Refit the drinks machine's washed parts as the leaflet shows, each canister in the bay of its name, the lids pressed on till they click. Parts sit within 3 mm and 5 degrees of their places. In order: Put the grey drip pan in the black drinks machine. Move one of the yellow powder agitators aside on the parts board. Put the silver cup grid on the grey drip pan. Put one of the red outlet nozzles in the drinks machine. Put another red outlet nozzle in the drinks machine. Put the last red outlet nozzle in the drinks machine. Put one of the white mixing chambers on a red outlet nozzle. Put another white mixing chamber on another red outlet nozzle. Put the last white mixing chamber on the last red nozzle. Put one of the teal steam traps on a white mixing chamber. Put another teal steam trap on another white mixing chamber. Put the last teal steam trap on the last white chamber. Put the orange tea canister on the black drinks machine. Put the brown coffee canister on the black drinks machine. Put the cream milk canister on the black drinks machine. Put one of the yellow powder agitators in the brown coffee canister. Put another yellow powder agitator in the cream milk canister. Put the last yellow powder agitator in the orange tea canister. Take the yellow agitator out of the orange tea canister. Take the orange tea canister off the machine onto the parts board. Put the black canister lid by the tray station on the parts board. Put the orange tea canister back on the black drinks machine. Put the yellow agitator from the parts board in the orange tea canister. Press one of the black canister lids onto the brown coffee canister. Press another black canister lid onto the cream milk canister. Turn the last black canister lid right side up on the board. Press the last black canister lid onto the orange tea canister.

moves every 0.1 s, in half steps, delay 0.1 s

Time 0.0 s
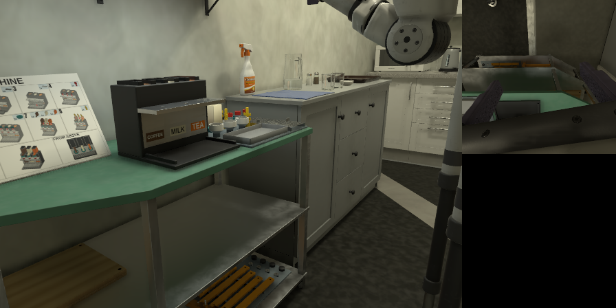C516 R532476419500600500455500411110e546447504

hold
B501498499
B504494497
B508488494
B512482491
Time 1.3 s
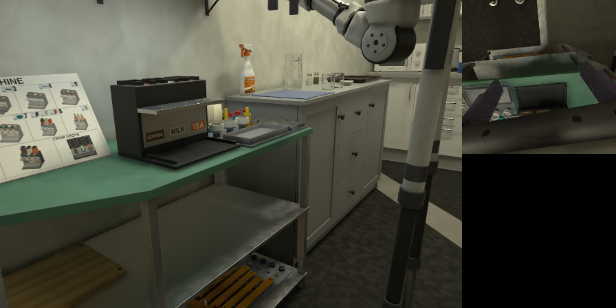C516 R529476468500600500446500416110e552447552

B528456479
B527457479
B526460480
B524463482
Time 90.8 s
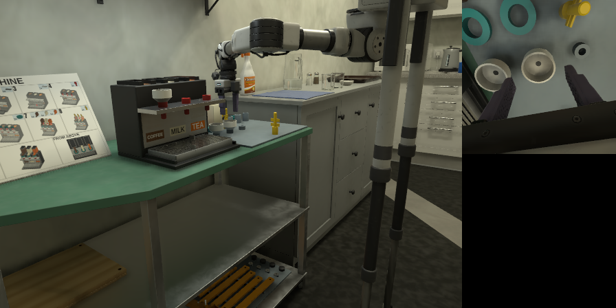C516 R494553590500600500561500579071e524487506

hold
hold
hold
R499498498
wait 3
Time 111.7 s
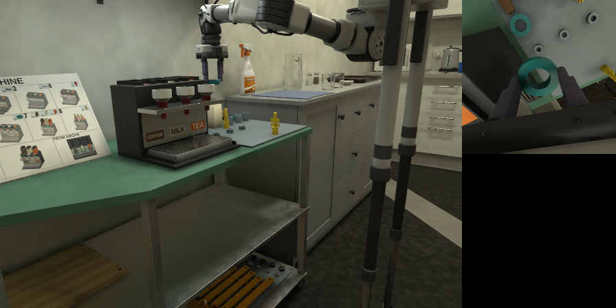C516 R480517572500600500580500560051e530470499

R480440415500486500500
R473454410500488500500
R464470403500488500500
R459482402500488500500
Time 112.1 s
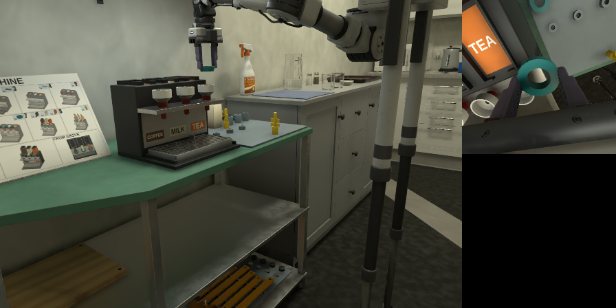C516 R475507553500600501574500567051e537466490

R454494402498490501500
R452504406498492501500
R450510407498492501500
R449514405500490500500
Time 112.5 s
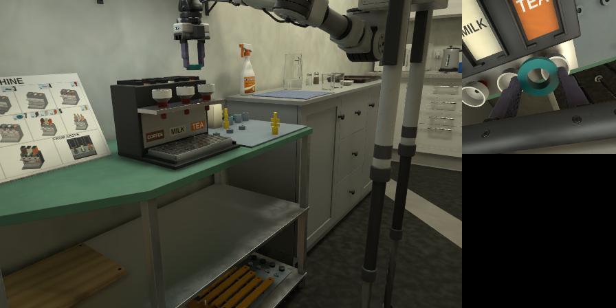C516 R465507533500600500569500572051e540468486

R447516406500490500500
R446516407498492501500
R446518408498492501500
R448518412498492501500
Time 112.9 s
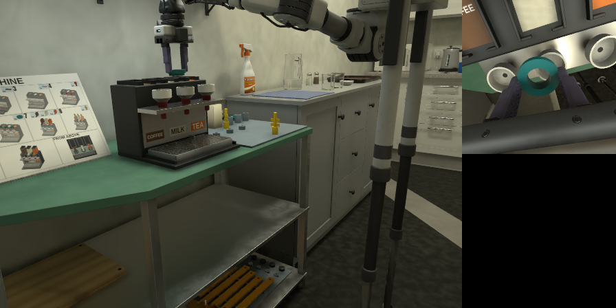C516 R454510513500600500564499577051e538471487

R455516424498494501500
R465512446498496501500
R481508470
hold
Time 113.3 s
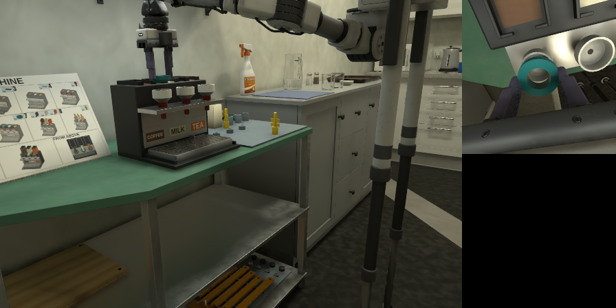C516 R448513501500600500562500579051e535473490

hold
hold
hold
R503514501
R507530501501500502500
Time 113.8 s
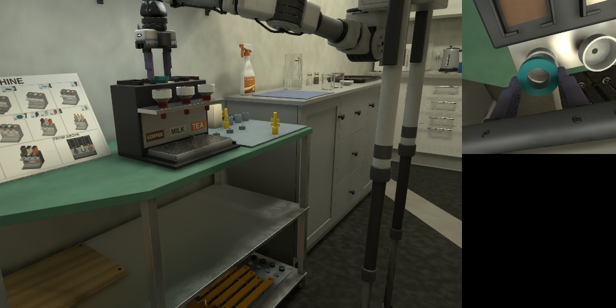C516 R447513501500600500562500579051e535473490

R507536501
R503530501
R500518500
hold
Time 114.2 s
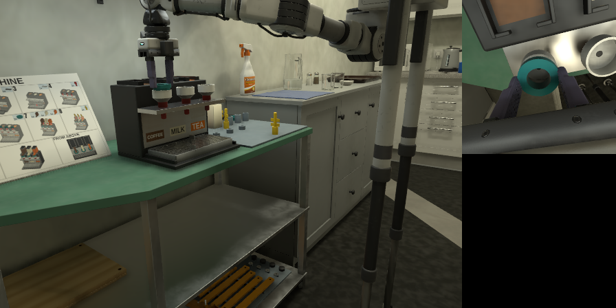C516 R448520501499600500562500579051e536476487

hold
hold
R498500501500500500517
hold
hold
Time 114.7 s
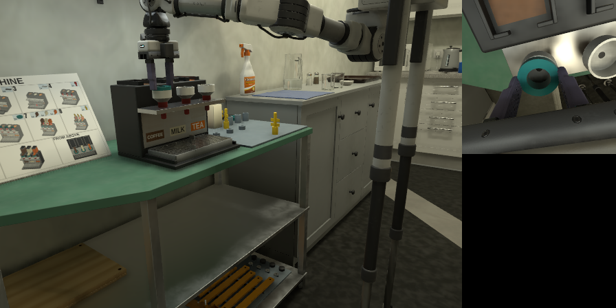C516 R448520501499600500562500579051e536476487

hold
hold
hold
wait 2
R500488500
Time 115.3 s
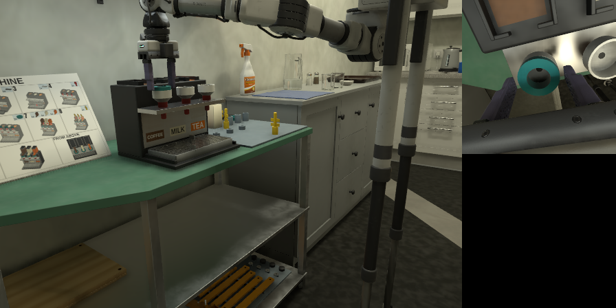C516 R448520501499600500562500579068e536476487

R503474505
R514458529
R527450556
R539452577
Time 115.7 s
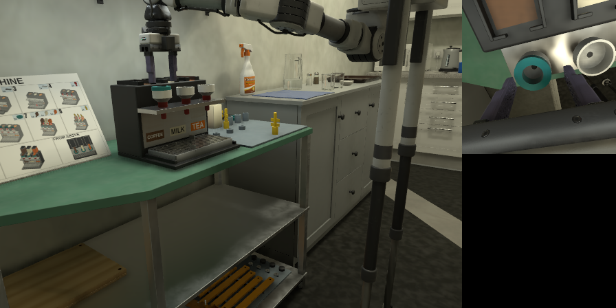C516 R451513506499600500562501579068e537472487

R544460590
R547472600
R549480603
R547490604
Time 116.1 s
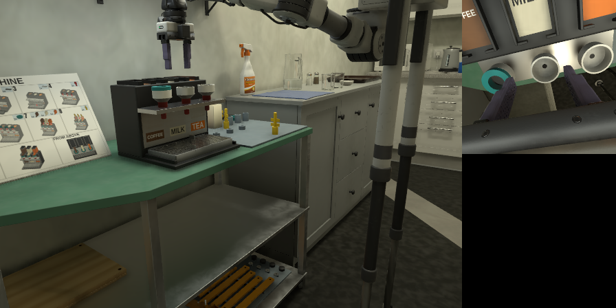C516 R459507524499600500562501579068e539468487

R545498605e490500515
R543506606
R543512606
R541518606
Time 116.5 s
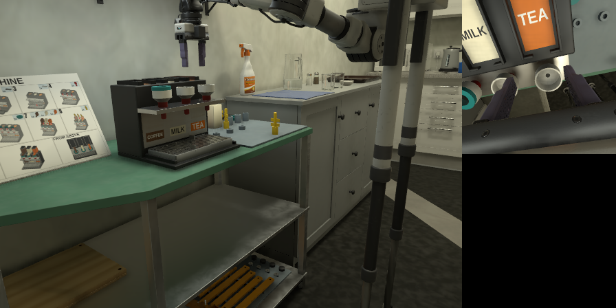C516 R469507549499600500562501579068e536467491

R541522606
R540526604
R538528605
R537532603
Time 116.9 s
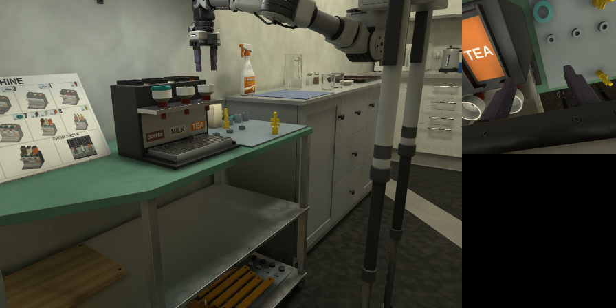C516 R477512571499600500562501579068e531467500

R537536603
R534538602
R533540603
R532544601
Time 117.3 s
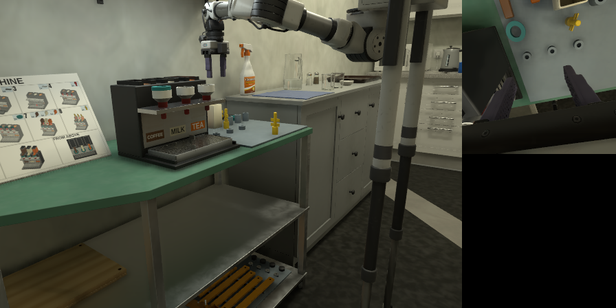C516 R484519590499600500562500579068e526469509

R531548600500500500500
R527550597
R523552599
R521554598
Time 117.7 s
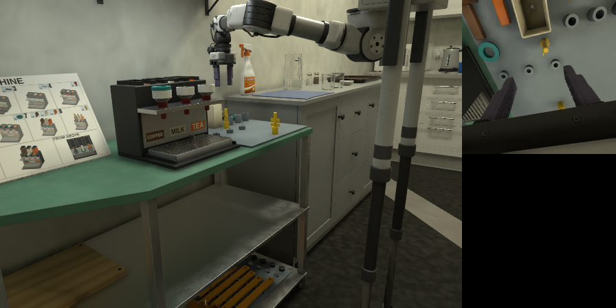C516 R489529611499600500561501579068e521472525

R521556598500500500500
R518556598
R518556598
R517558596
